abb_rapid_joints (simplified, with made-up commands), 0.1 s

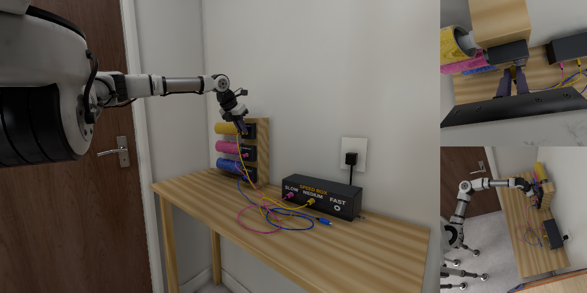R joints -58 104 89 85 86 60 -19, 909 119 271, 54 -11 -83, -19 -98 1, 12. Torso joints 686. Base. Camera 190 -327 345, 77 62 -16, 62 -78 -4
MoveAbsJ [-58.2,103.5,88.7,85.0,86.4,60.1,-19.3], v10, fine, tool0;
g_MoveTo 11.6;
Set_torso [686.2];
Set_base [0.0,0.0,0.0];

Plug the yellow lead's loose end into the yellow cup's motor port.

MoveAbsJ [-57.1,103.2,89.0,83.6,87.2,59.1,-19.1], v60, fine, tool0;
g_MoveTo 0.0;
